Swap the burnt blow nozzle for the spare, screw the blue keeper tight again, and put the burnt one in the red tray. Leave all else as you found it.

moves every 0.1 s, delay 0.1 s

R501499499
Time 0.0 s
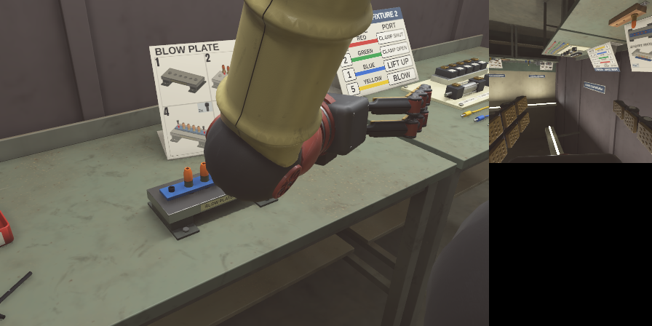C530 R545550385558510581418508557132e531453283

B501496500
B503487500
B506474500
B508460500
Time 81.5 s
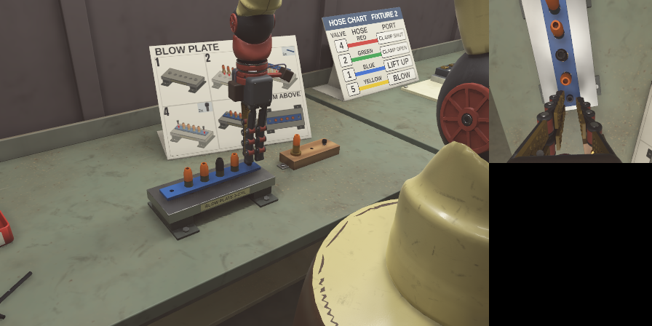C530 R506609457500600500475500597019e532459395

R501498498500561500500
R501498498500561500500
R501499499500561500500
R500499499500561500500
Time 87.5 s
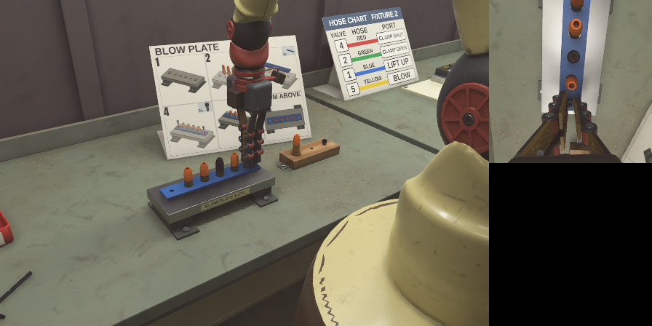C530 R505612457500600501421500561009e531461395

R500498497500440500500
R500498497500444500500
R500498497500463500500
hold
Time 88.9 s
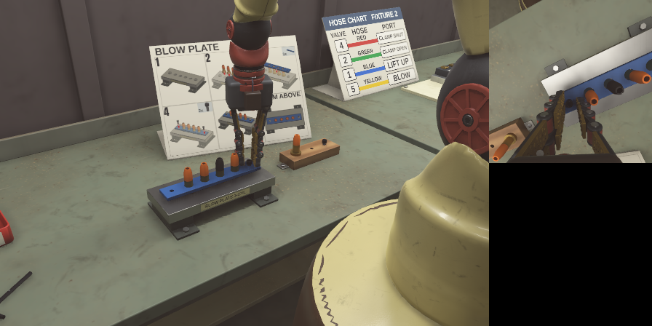C530 R505612456500600500402500481020e531461395

R501497499500504500500
R500493499500524500500
R500489499500546500500
R502490500500559500500
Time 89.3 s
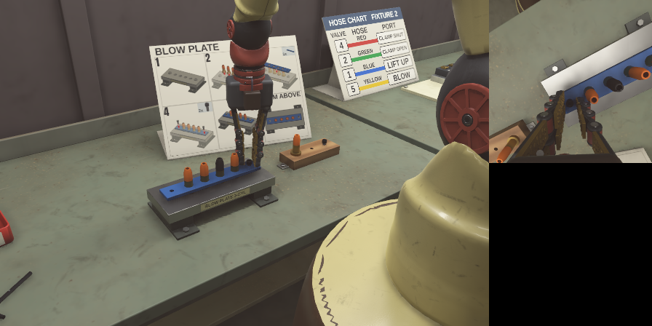C530 R505611456500600500400500502020e531460395

R504493501500562501500
R504497501500562501500
R502498500500561500500
R500498499500561500500
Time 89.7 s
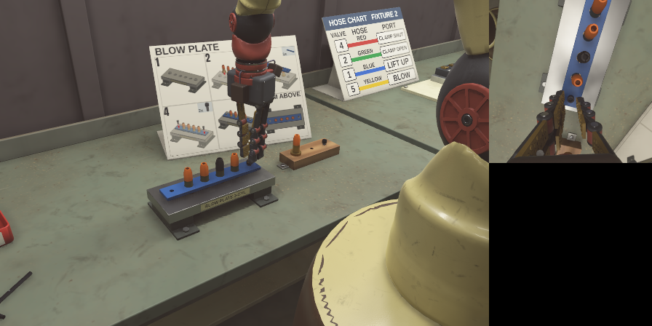C530 R506609457500600500437500578019e532459395

R500498499500561500500
R501498498500561500500
R501498498500561500500
R501498499500561500500
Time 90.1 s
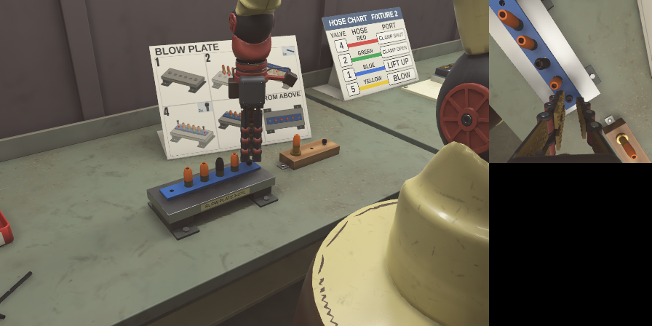C530 R506609457500600500517500598019e532459395

R501498499500561500500
R501498499500561500500
R500498498501561500500
R500498498501560501500
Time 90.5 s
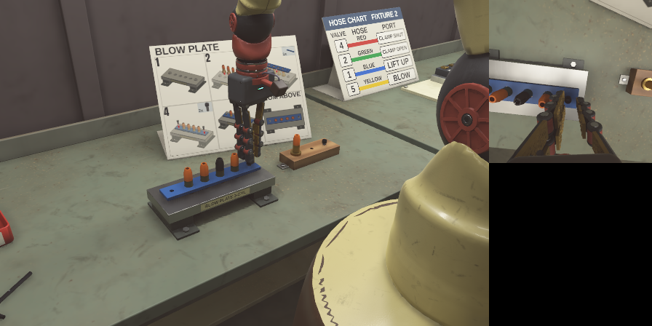C530 R506609457500600499586500551019e532459395

R500498498500560501500
R501498498500561501500
R500499498500561500500
R500499498500561500500
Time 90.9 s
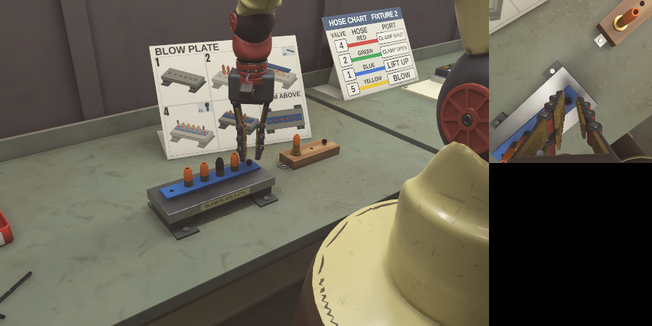C530 R506609457500600500595500469019e532459394

R500498498500561500500
R500498499500561501500
R500498499500561501500
R500498498500561500500
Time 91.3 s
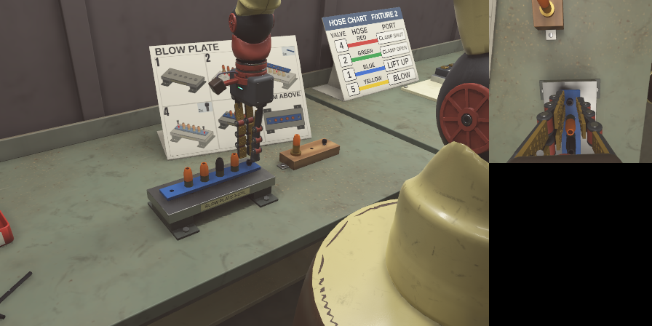C530 R506609457500600500538500408019e532459395

R500498498500561500500
R498500497501561500500
R497502497501560500500
R497505497500552500500
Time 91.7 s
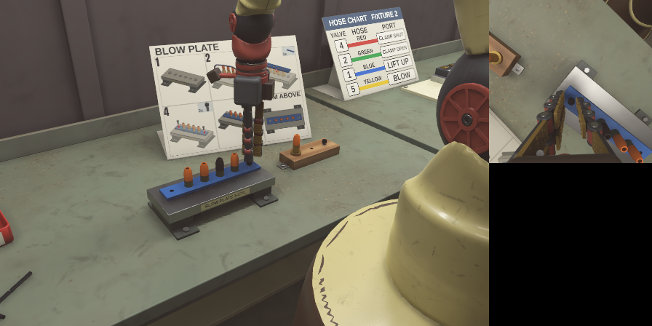C530 R506610457500600500455500411020e531459394

R499506498500541501500
R500505498500524501500
hold
hold
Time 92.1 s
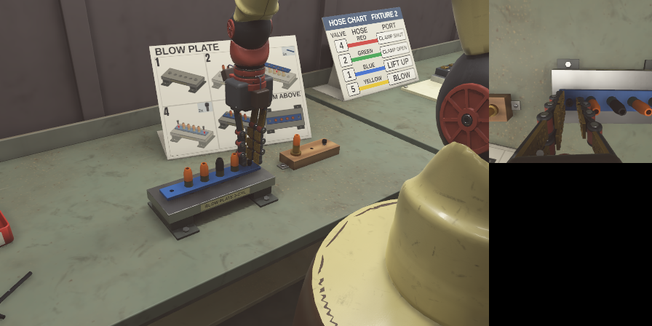C530 R505612456500600500418499443019e531461395

hold
R501498499500500499480
Re499505498
R500498499
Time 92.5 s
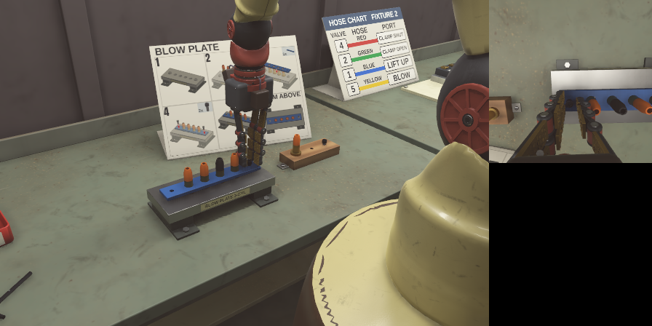C530 R505612456500600499418500443019e531461395

hold
hold
hold
hold
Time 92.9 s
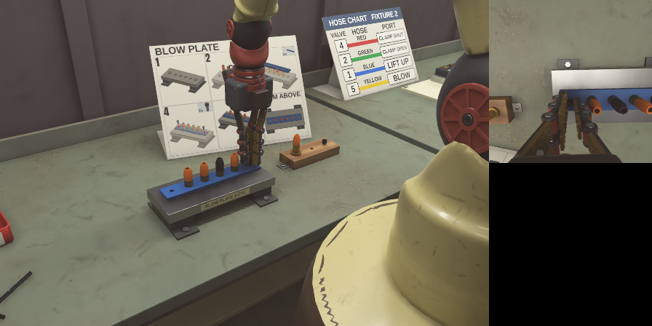C530 R505612456501600500418500443010e531461395

hold
hold
hold
R500498498500487501500
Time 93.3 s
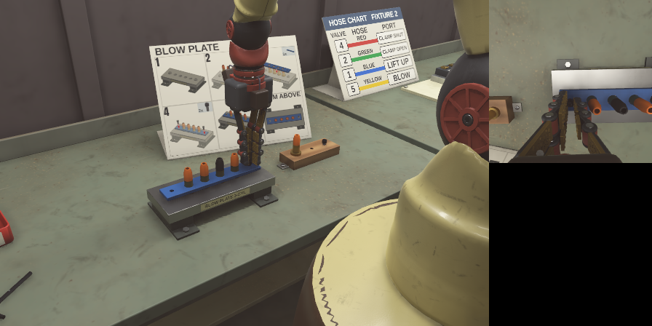C530 R505612456501600500418500443009e531461395

R500498498500466501500
R500498498500449500500
R500498498500443500500
R500498498500442500500
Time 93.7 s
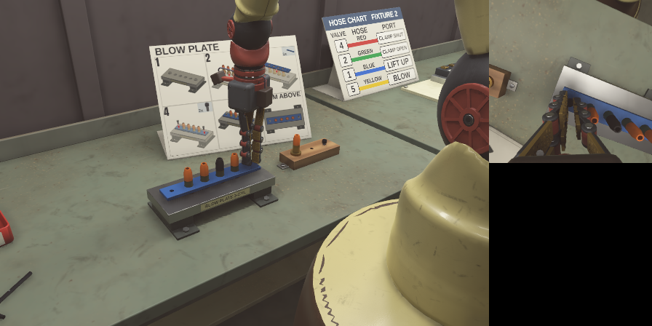C530 R505612456500600500466500406008e531461395

R500498498500442500500
R500498498500441500500
R500498498500441500500
R500498498500442500500
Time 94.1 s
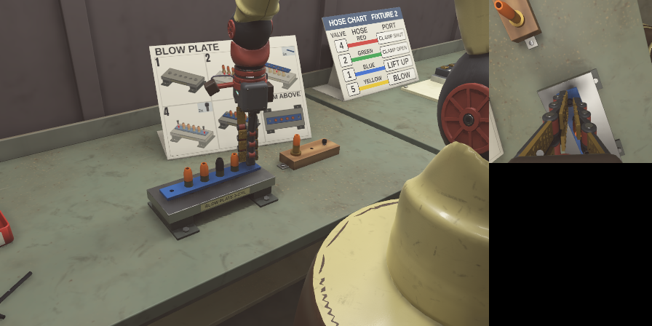C530 R505612456500600500546500411008e531461395

R500498498500442500500
R500498498500442500500
R500498498500442500500
R499498498500442499500
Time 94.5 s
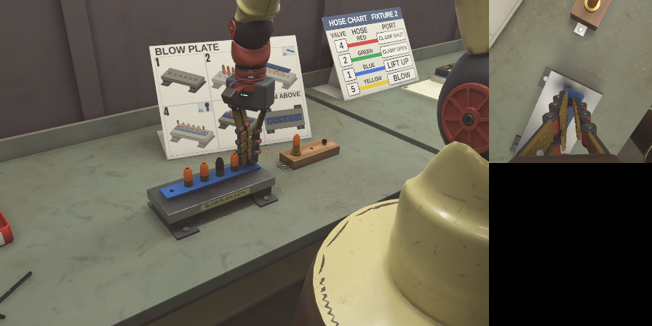C530 R506612456500600500596500472008e531461395

R499498498500442499500
R499498498500442500500
R499499498499442500500
R499499498500442500500
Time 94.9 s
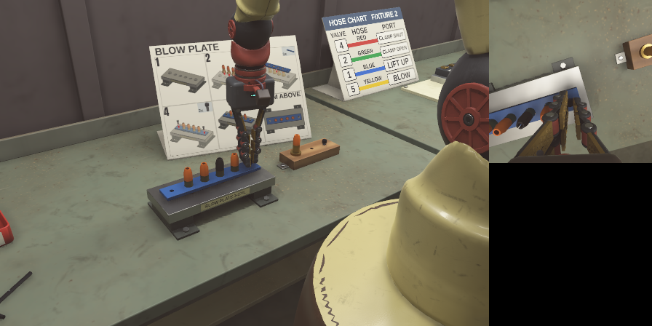C530 R505612457500600500586500551008e531461395

R499499498500442500500
R499499498500442500500
R499499498500442499500
R499499498500442499500
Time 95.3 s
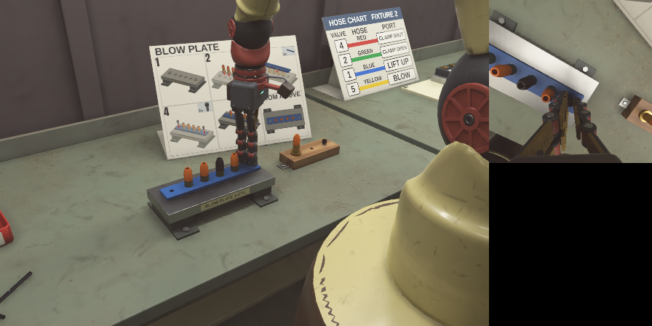C530 R505612457500600500521500598008e531461395

R499499497500441500500
R499498497500441500500
R500497497500442500500
R500496498500442500500
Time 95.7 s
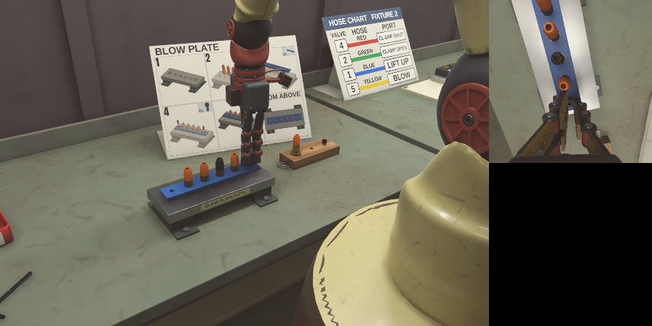C530 R505612457500600500443500582008e531461395

R500496498500442500500
R500496498500454500500
R500497498500476500500
hold
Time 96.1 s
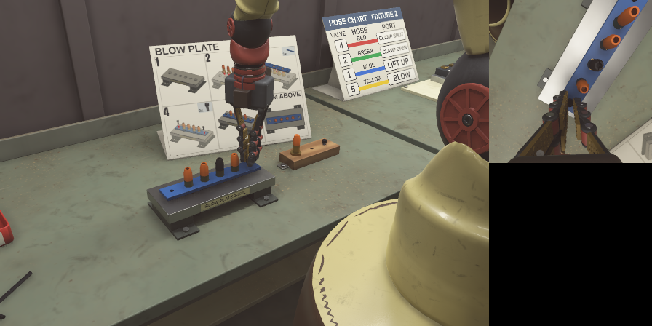C530 R505611456500600500406500534008e531460395

hold
R500490499500500500500
R500481499
R500473499
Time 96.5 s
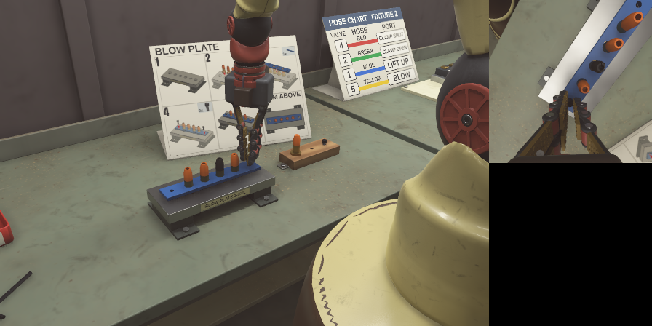C530 R505608457500600500406500533008e532458393

R502473498500501500500
R504473502502504501500
R508476508506509503500
R515479517513515506500
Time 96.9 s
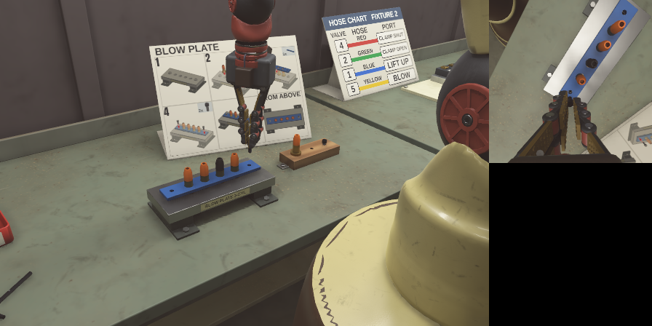C530 R506598458498600504408497539008e535452388

R521484523518520510500
R527488529519526512500
R531491534516533513500
R534496537509538512500
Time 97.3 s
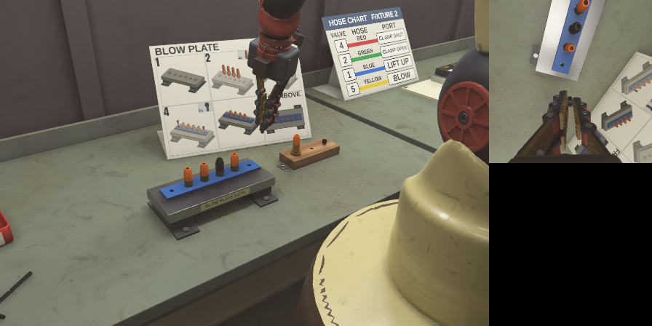C530 R517593469490595530429472565008e544449382

R535500539502541512500
R536504539499542512500
R536507538497541511500
R534511533490538507500
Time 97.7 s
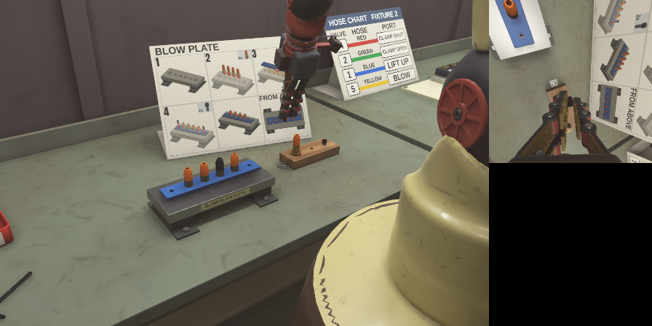C530 R531595485493594535480465592008e548453390

R530513529482533504500
R524516523478526501500
R519517517479520499500
R513516510485514499500
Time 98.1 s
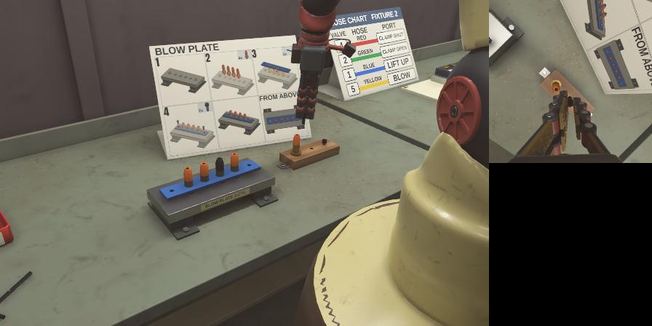C530 R542602495499600509519492598008e551465408

R508513505491510499500
R504509501496506499500
R502505499
R501502500501501500500
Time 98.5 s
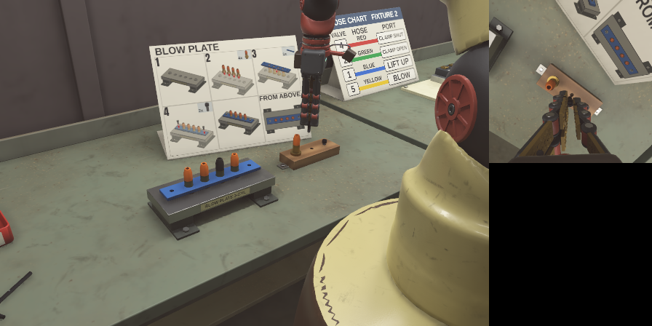C530 R544607497500600499529500596008e551472414

hold
hold
hold
R503504498
R505511498
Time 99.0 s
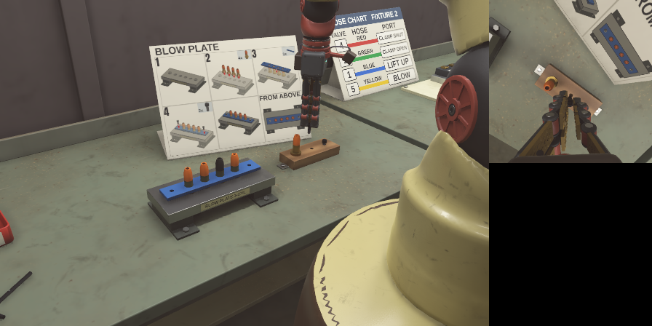C530 R544607497500600500529500596008e552473415

R507518497
R507519498
R505516498500500500500
R502510499
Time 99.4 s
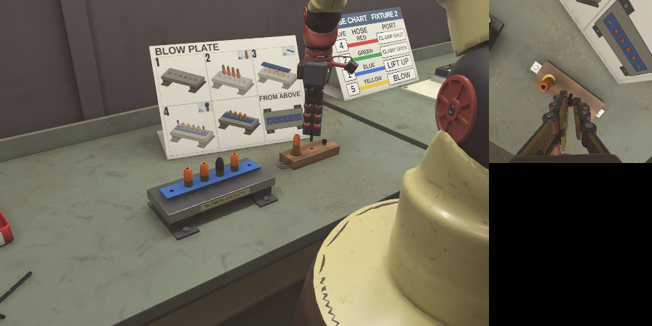C530 R547615497500600500529500596008e553477417

R500506498
R500505498
R500504499
R500503499
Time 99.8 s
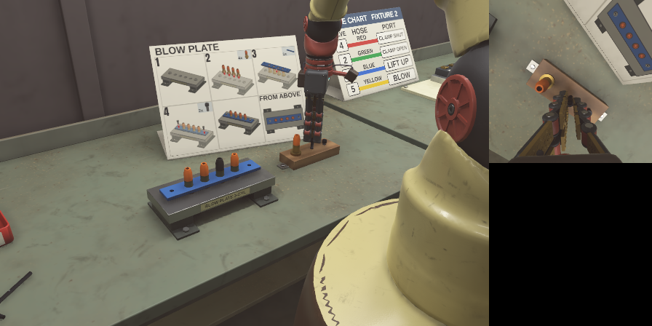C530 R547619497500600500529500596008e553479418

hold
hold
hold
R501501499
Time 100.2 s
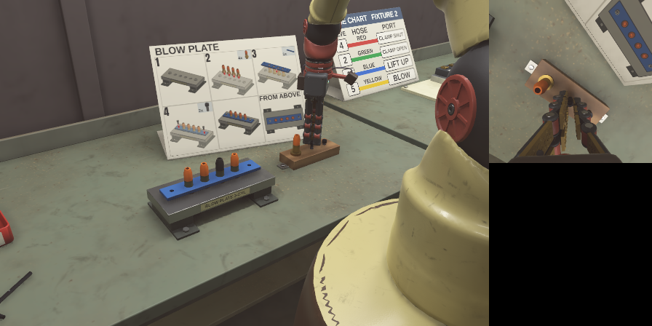C530 R547619497500600500529500596008e553479418

R501505499
R500506499
R500503498
hold
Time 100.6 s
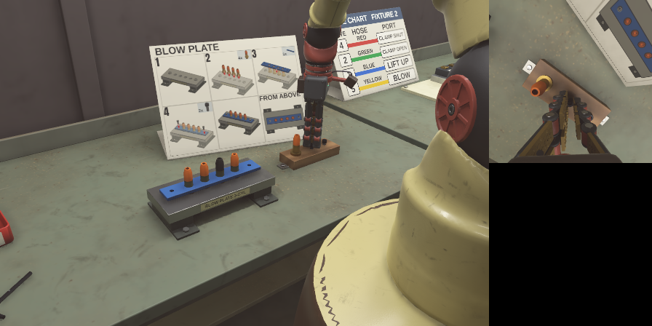C530 R547622497500600500529500596008e553481419

hold
R500500498500500500514
R500500498500500500512
hold
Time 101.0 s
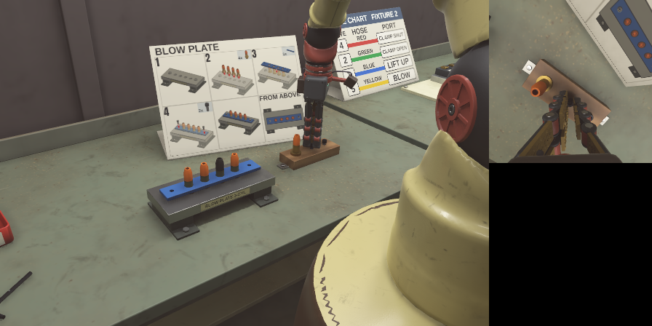C530 R547622497500600500529500596009e552481419

hold
hold
hold
hold
